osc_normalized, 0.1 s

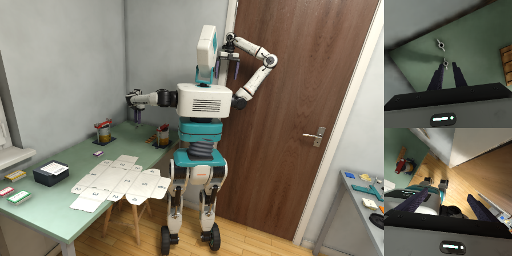R 221 -190 1343, 0 0 -100, 0 -100 0, 128. L 566 434 860, -1 0 -100, -70 -71 1, 28. Base. Camera -1255 322 1566, 91 -19 -38, -17 -98 9

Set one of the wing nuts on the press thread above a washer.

[0.000, 0.000, 0.000, 0.000, 0.000, 0.000, -1.00, 0.005, 0.003, -0.011, 0.000, 0.000, 0.000, 0.56, 0.000, 0.000, 0.000]
